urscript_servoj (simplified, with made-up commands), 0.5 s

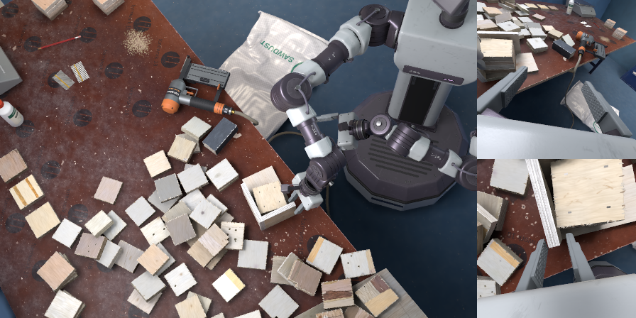R joints 102 31 -120 91 -74 -14 17, 603 -307 69, 28 -31 -91, -74 -67 0, 34. L joints 61 0 -79 110 -34 -39 -102, 379 -302 160, 20 -89 -42, -98 -22 0, 104. Torso joints 602. Camera 1135 -99 1912, -32 -22 -92, -33 94 -11
right: servoj([1.7806, 0.5487, -2.0869, 1.5844, -1.2835, -0.2464, 0.2932])
right: rq_move(171)
left: servoj([1.0620, 0.0077, -1.3835, 1.9222, -0.5851, -0.6860, -1.7760])
left: rq_move(0)
set_torso([0.602])

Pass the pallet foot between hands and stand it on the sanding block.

right: servoj([1.9348, 0.6463, -2.0721, 1.8097, -1.3213, -0.2168, 0.2134])
left: servoj([1.0599, 0.0068, -1.3854, 1.9187, -0.5820, -0.6853, -1.7802])
set_torso([0.603])
